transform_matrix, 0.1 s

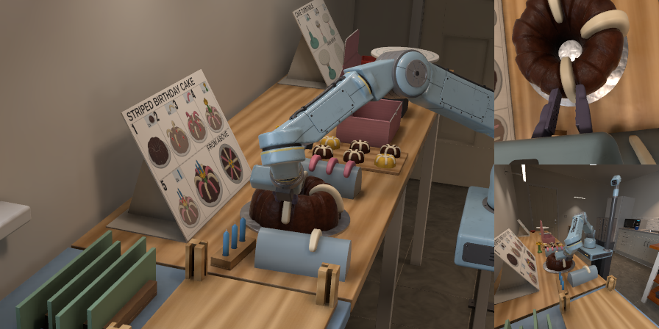R 527 367 84, 2 -62 -79, -100 -4 0, 24. Base. Camera 124 1935 753, 29 -89 -35, -95 -32 4
matrix: 0.033 -0.999 0.024 0.527 -0.787 -0.040 -0.616 0.367 0.616 0.001 -0.788 0.084; gripper: 0.024
base: 0.000 0.000 0.000

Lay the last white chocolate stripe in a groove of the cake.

matrix: 0.033 -0.999 0.024 0.526 -0.787 -0.041 -0.616 0.367 0.616 0.001 -0.788 0.086; gripper: 0.032
